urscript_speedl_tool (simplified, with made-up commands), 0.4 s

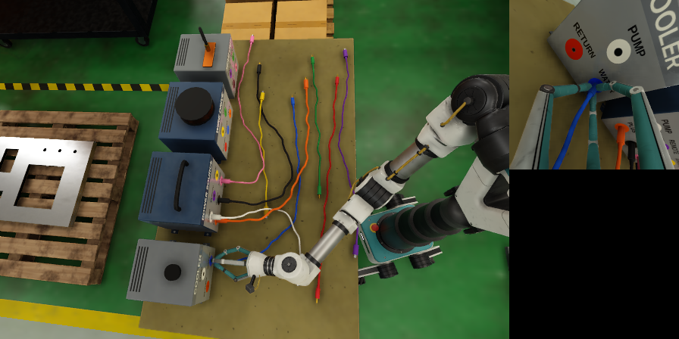R -261 1040 22, -92 38 8, -12 -46 88, 10, tips 0 -12 197, 8 6 197, -11 3 197. Base. Camera 1089, -11 94 32, 99 12 0

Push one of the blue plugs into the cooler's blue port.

speedl(in_tool([-0.009, -0.006, -0.020, 0.00, 0.00, 0.00]), a=5)
rq_move(255)
set_thumb([0.000, -0.008, 0.004])
set_index([0.011, 0.007, 0.006])
set_middle([-0.011, 0.007, 0.007])
set_base([0.000, 0.000, 0.000])
